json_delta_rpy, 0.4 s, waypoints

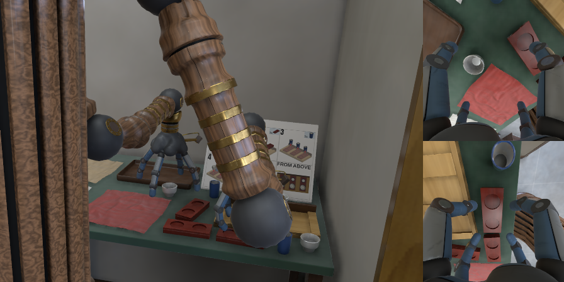R 449 -331 69, 0 0 -100, -79 62 0, 103, tips 0 -61 179, 61 0 179, 0 61 179, -61 0 179. L 587 -23 82, 0 0 -100, 0 -100 0, 195, tips 0 110 179, 110 0 179, 0 -110 179, -110 0 179. Base. Camera -587 -576 617, 91 31 -28, 34 -94 6

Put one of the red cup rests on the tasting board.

{"right": {"position": {"x": 2.4, "y": -1.1, "z": -47.8}, "thumb": {"thumb_x": 0.0, "thumb_y": 0.3, "thumb_z": 0.0}, "index": {"index_x": 0.4, "index_y": 0.0, "index_z": 0.4}, "middle": {"middle_x": 0.0, "middle_y": 0.4, "middle_z": 0.4}, "ring": {"ring_x": -0.4, "ring_y": 0.0, "ring_z": 0.4}}, "left": {"position": {"x": 0.0, "y": 0.2, "z": -0.4}, "rotation": {"roll": -0.1, "pitch": -0.1, "yaw": 0.0}}}
